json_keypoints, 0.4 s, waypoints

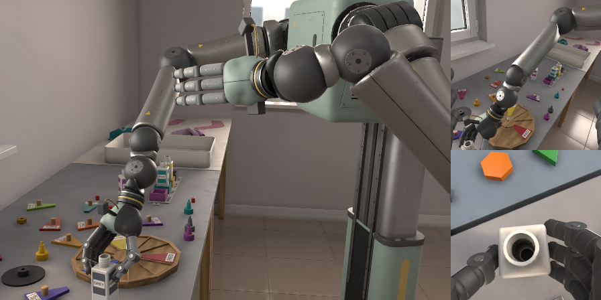R 589 103 91, 33 51 -80, 84 -54 0, 37, tips 0 -29 145, 23 25 147, 0 26 146, -23 26 146. L 379 226 507, 33 -93 -16, -94 -34 4, 126, tips 0 76 145, 23 -74 147, 0 -74 147, -23 -74 147. Base. Camera 526 1053 585, -19 -95 -23, -98 19 4
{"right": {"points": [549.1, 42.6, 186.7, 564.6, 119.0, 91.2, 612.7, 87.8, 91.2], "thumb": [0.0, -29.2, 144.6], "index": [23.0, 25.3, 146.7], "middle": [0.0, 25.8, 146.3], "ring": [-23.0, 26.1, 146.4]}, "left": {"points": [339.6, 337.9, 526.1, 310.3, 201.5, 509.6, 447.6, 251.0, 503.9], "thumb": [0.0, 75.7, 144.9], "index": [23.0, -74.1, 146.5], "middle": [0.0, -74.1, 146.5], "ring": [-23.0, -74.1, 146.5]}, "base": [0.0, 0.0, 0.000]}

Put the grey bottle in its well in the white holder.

{"right": {"points": [547.1, 16.0, 246.9, 576.2, 85.6, 151.2, 609.5, 58.6, 151.2], "thumb": [0.0, -16.3, 141.0], "index": [23.0, 17.4, 144.9], "middle": [0.0, 20.6, 145.0], "ring": [-23.0, 19.2, 144.6]}, "left": {"points": [339.4, 337.3, 526.5, 310.1, 201.0, 509.8, 447.5, 250.4, 504.3]}, "base": [-0.5, -0.4, 0.000]}
